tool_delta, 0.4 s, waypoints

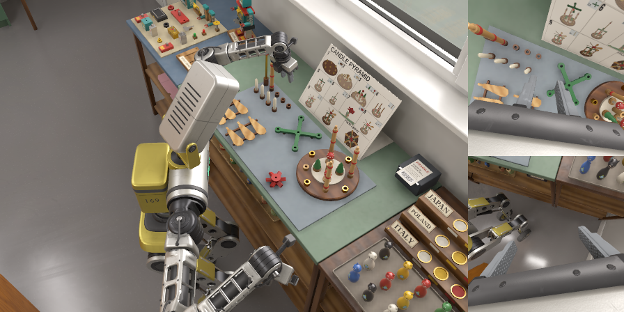R 70 1218 548, 16 94 30, 87 0 -49, 110. L 170 1268 1418, 20 97 16, 64 -1 -77, 34. Base. Camera 1508, -3 78 62, 100 4 0

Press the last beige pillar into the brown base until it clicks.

L557353525509500469500 B500500500
